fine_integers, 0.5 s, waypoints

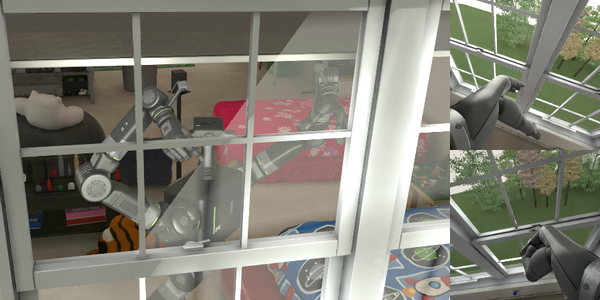R 177 -327 1564, 68 29 -68, 40 -91 1, 0, tips 21 45 80, 17 50 125, 6 44 74, -10 40 66, -22 38 60. L 385 51 1568, -17 -72 -67, -98 20 3, 96, tips 15 12 123, 21 -106 124, 4 -106 125, -13 -107 122, -28 -104 102. Camera 981 -1543 2209, -47 79 -39, 85 52 3
17654,-32723,156423,-26835,-5752,-11831,0,2114,4474,8035,1681,5033,12532,609,4381,7429,-997,3990,6649,-2208,3843,5980,38509,5149,156848,15254,-18499,6482,9600,1501,1195,12310,2112,-10563,12425,397,-10616,12531,-1257,-10691,12153,-2815,-10435,10223

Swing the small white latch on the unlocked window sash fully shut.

21652,-37310,154423,-30528,-6146,-12373,0,2091,4436,8025,1685,4792,12482,595,4336,7543,-983,3969,6698,-2199,3844,5965,38514,5139,156866,15250,-18481,6481,9600,1501,1195,12310,2112,-10563,12425,397,-10616,12531,-1257,-10691,12153,-2815,-10435,10223
